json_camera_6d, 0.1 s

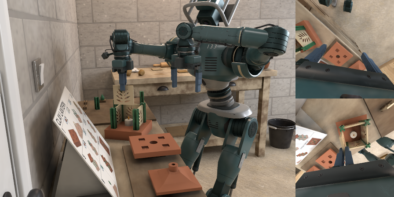R -103 -47 1234, 3 97 25, 27 -24 93, 6. L 146 -46 1124, 3 97 24, 65 17 -74, 110. Base. Camera 479, -3 -97 -24
{"right": {"position": [-0.103, -0.047, 1.234], "rotation": [-0.961, -0.041, 0.272, 0.274, -0.243, 0.931], "gripper": 0.006}, "left": {"position": [0.146, -0.046, 1.124], "rotation": [0.762, -0.177, 0.623, 0.647, 0.170, -0.743], "gripper": 0.110}, "base": [0.000, 0.000, 0.000]}

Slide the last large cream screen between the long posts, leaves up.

{"right": {"position": [-0.102, -0.041, 1.235], "rotation": [-0.961, -0.041, 0.273, 0.274, -0.242, 0.931], "gripper": 0.005}, "left": {"position": [0.146, -0.046, 1.124], "rotation": [0.762, -0.177, 0.623, 0.648, 0.170, -0.743], "gripper": 0.110}, "base": [0.000, 0.000, 0.000]}
